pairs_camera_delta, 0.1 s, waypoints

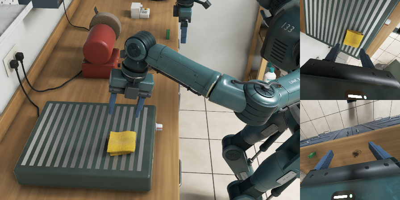R 136 -273 1385, 0 78 62, -6 62 -78, 110. L -71 30 940, -23 77 59, 97 13 21, 61. Camera 818, 0 -78 -62

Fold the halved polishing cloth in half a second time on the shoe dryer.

R: position x=+0 y=+0 z=+0 | L: position x=-23 y=+38 z=+46 rotation rx=+0.6 ry=+6.9 rz=-7.8 grip=-47
